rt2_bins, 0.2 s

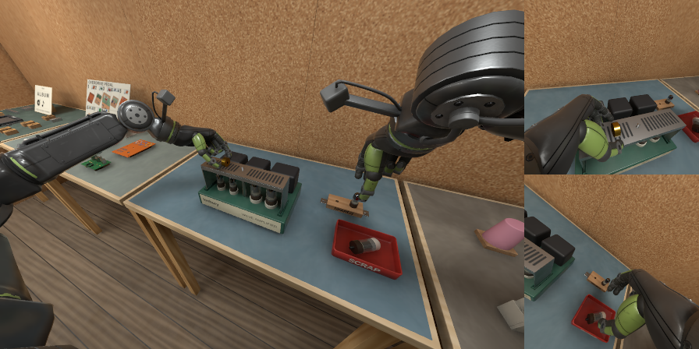R 409 -107 229, -1 -1 -100, 98 -18 -1, 53, tips 15 13 124, 24 80 125, 7 81 125, -10 41 66, -21 39 59. L 498 236 178, -12 -66 -74, -98 18 0, 23, tips 15 -20 124, 15 -74 125, 6 -43 73, -10 -41 62, -22 -39 56. Camera 106 23 446, 78 19 -60, 24 -97 0

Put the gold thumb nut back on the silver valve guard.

0 128 128 128 128 128 128 115 128 128 128 128 128 128 128 128 128 128 128 128 128 128 128 128 127 128 155 123 128 191 128 128 128 128 128 128 128 128 128 128 128 128 128 128 128
